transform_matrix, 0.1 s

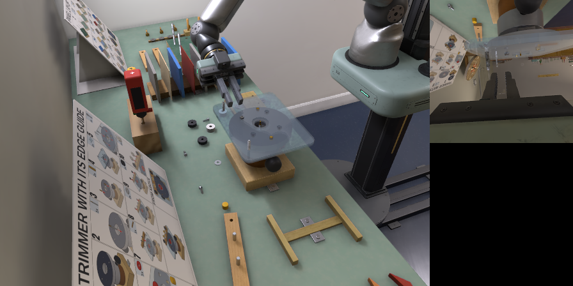R 593 182 190, 0 94 -34, -100 0 0, 15. Base. Camera 837 805 641, -22 -72 -66, -94 33 -5
matrix: 0.000 -1.000 0.005 0.593 -0.339 0.004 0.941 0.182 -0.941 -0.002 -0.339 0.190; gripper: 0.015
base: 0.000 0.000 0.000

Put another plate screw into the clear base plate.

matrix: -0.007 -1.000 0.002 0.618 -0.475 0.005 0.880 0.171 -0.880 0.005 -0.475 0.194
